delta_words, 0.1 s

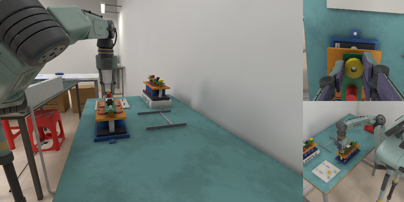R -190 155 664, 0 100 0, 93 0 36, 25. Camera 284, 1 29 96, 100 -2 0

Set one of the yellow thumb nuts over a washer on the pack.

R down 1 ccw 6 close 5
